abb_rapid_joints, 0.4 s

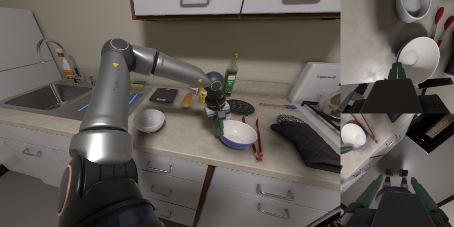R joints 147 -6 -123 51 -25 103 -133, 410 13 1221, 0 0 -100, 0 -100 0, 80. L joints -33 127 25 103 -61 53 -93, 478 318 975, 27 -15 -95, 83 -47 31, 3. Torso joints 303. Camera 86 76 1343, 43 71 -55, 85 -52 0
T_ROB_R: MoveAbsJ [146.7,-6.4,-123.5,51.1,-24.6,103.1,-132.8], vmax, fine, tool0;
T_ROB_R: g_MoveTo 80.0;
T_ROB_L: MoveAbsJ [-33.2,127.1,25.3,103.2,-61.2,53.5,-92.9], vmax, fine, tool0;
T_ROB_L: g_MoveTo 3.0;
Set_torso [303.2];

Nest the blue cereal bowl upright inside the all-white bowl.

T_ROB_R: MoveAbsJ [146.9,-6.3,-123.5,51.4,-24.6,102.9,-132.7], vmax, fine, tool0;
T_ROB_L: MoveAbsJ [-31.7,127.1,25.7,102.8,-60.2,55.3,-93.2], vmax, fine, tool0;
T_ROB_L: g_MoveTo 0.0;
